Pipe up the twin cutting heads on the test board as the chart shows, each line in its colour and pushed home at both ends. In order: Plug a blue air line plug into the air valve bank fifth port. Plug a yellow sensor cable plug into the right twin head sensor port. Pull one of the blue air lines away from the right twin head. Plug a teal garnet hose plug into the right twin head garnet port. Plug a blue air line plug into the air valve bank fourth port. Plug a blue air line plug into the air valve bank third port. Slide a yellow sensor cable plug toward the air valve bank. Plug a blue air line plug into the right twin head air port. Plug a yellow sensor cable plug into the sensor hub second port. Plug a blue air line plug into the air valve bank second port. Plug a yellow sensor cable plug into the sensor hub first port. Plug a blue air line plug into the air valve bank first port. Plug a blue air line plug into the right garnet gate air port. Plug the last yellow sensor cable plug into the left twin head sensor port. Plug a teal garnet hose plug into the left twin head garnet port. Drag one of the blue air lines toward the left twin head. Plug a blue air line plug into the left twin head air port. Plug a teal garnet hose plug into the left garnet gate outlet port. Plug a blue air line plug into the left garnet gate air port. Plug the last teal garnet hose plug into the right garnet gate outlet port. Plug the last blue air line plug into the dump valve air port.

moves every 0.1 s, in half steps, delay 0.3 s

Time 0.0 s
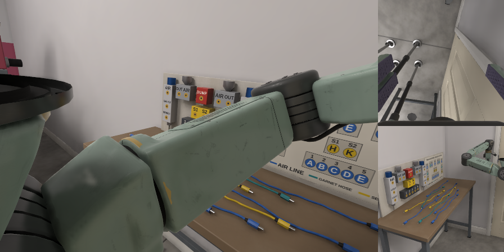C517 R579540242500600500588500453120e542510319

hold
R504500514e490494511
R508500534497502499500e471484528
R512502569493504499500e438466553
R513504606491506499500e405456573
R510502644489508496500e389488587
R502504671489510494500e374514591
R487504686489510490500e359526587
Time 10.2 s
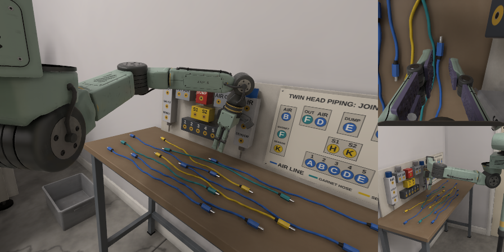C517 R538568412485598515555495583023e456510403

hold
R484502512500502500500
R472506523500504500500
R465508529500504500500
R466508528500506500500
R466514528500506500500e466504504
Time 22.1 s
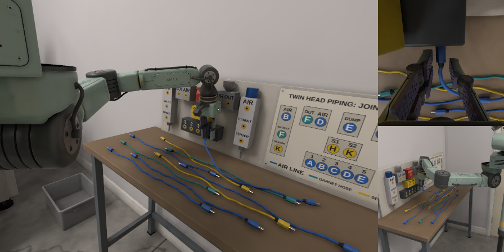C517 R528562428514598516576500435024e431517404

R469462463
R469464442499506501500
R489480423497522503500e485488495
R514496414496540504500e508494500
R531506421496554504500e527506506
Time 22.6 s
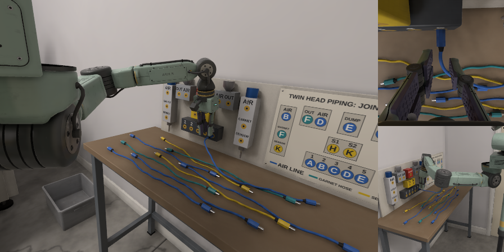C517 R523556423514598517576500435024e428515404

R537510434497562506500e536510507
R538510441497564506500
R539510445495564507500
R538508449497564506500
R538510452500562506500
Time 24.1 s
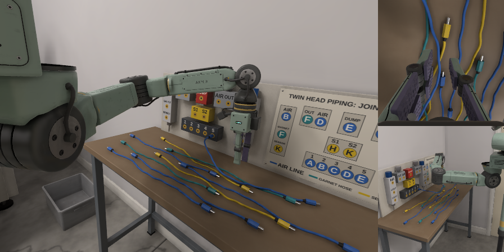C517 R549564377505600496437500423024e461520404

R500518500
hold
hold
hold
R501518499507502493500
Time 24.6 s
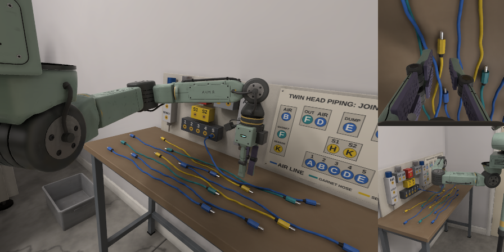C517 R551570374504600497431500427024e464523403

R500536497516504488500
R499546496520506487500
R499542496519506488500
R500534497512504492500
R500524497
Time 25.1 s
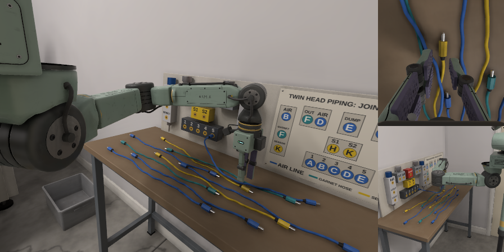C517 R551576373510599505430511429024e462525404

R495514494
R489506488e493494501
R484500485e491492502
R482500484
R486500491492504500500
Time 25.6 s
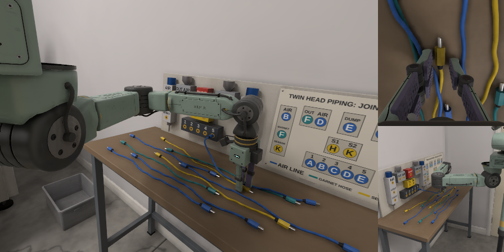C517 R551582372514599510429517431024e461527404

R493504501482508501500
R497504508476510500500
R500504508474510502500
R500502508476510500500
R500504508477510502500
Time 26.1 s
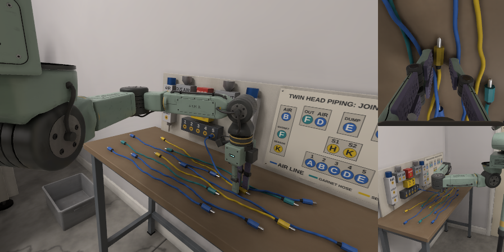C517 R548582370514599502427512433024e457528405

R500506506484506501500
R498508504
hold
hold
R499506501
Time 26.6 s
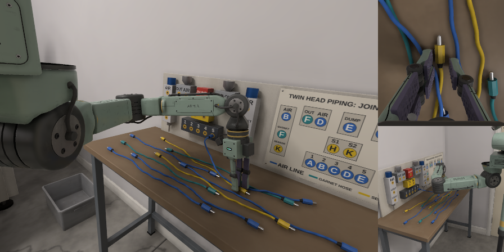C517 R548581372513598484422501437023e453535405

R499502501
R499500501
R500498500
R500498500
hold
hold
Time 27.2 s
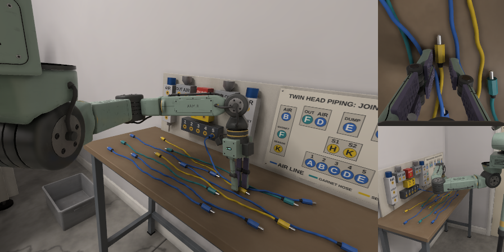C517 R547581372513598484422500437023e453535405

hold
hold
hold
hold
R506496495500496500500
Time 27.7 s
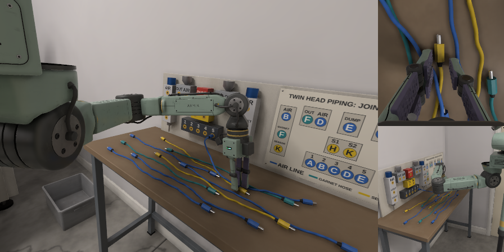C517 R547581372513598484422500437024e453535405

R513490488500492500500
R527490476500486500500
R537494466501482501500e543484494
R543500464500478500500e547484492
R543506469500478500500
R528512483500486500500
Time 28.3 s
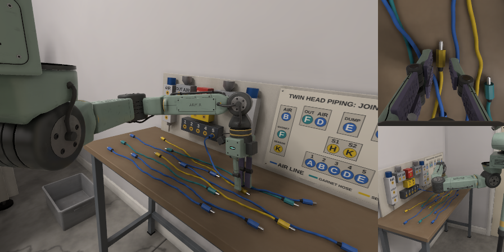C517 R550580370514598485426500433024e456534405

R513512494
R497512503
R485506508499504499500
R474502519500512500500
R466500525500520500500
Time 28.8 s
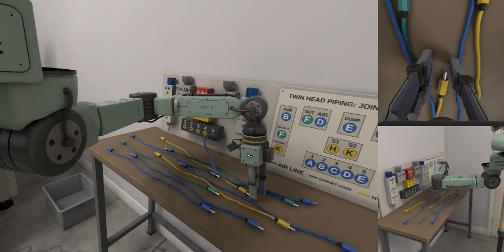C517 R558581363515598487436500423024e465532403

R463500531500520500500
R464500532500518500500
R475502526500512500500e470498503
R485504516
hold
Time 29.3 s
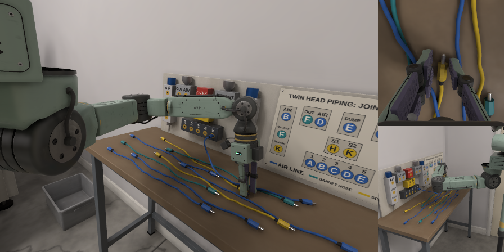C517 R551582369514598485427500432024e456535405

R497506503
hold
R499504501
hold
hold
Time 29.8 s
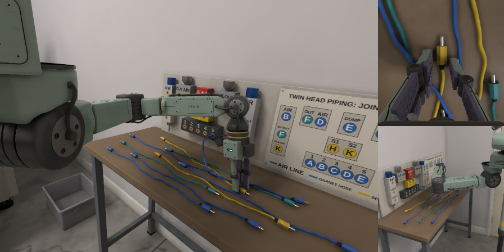C517 R548582372514598485424501435024e453535405

R499504501500500503476
hold
hold
hold
hold
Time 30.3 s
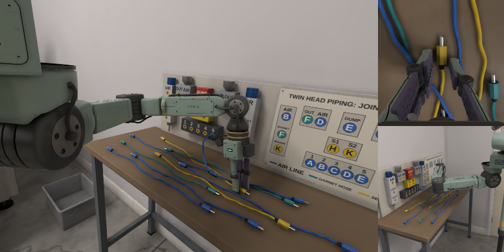C517 R548582372513598485424500435021e454534405

hold
hold
hold
R500500500
R500488500
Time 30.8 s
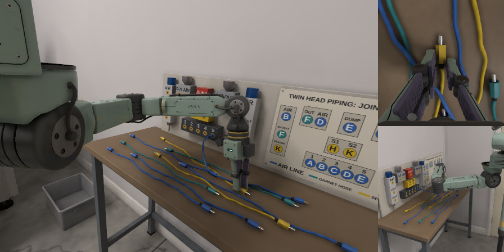C517 R548582372513598485424500435014e454534405

R500472500500498500500
R499456501500482500500
R498448504500466500500
R495446510500448500500e489462502
R495450515500438500500e483460502
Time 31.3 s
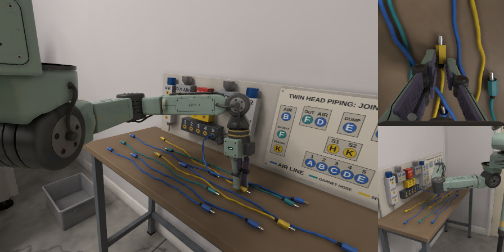C517 R548580372513598485424500435013e454533405

R492458521500434500500e482460501
R490462525500432500500
R490468528500432500500
R489472529499432501500
R489476529500432503500e487466498
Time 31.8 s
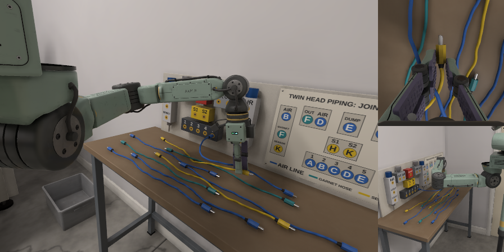C517 R547567376519598493465500406013e450523405

R487474533501430501500e489464497
R487476533501432501500e489468497
R488476535500432500500e493468495
R491478541499432501500e497466494
R495482545500434500500e500470494
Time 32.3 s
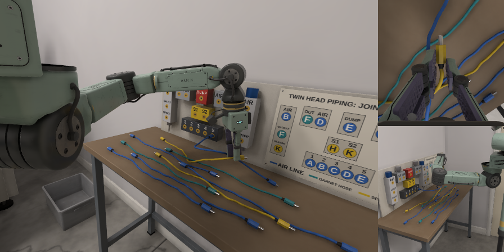C517 R544560383519598504519500402013e447517405

R505494547500442500500
R516504547501454501500
R522514539501474501500
R520516531500490500500
R512510516
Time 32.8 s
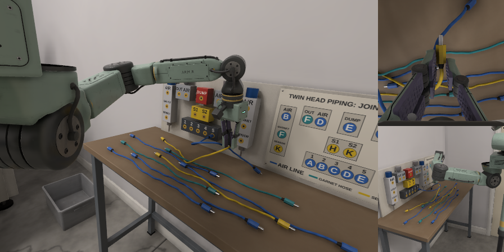C517 R542555393514598513570500428013e446510404

hold
hold
hold
hold
hold
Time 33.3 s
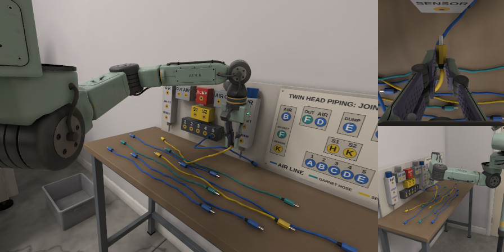C517 R546558400512598514578500437013e450511404

hold
hold
R508500509501500499500
R517500519
R521500527501502499500
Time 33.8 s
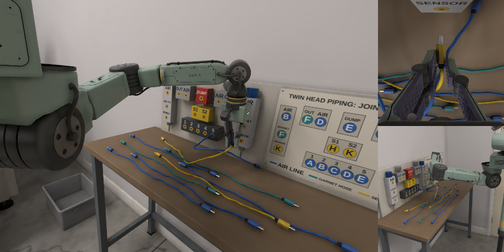C517 R546558400512598514578500437013e450511404

R521500527503502497500e511496498
R516500521
R512500513
R509500510
R507500507
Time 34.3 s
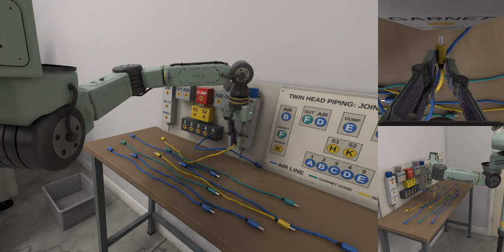C517 R550558405513598515577500436013e453511404

hold
R503500503
hold
hold
R507500507501500499500
R508500512
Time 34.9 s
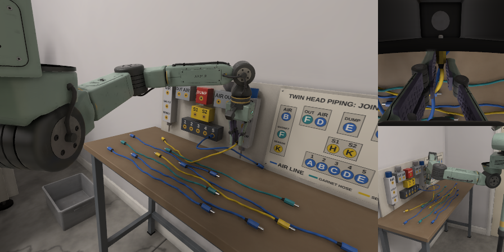C517 R552558406513598516577500436013e455511403

R509502513503500497500
R511502515
R512502516
R512502516503500497500
hold
hold
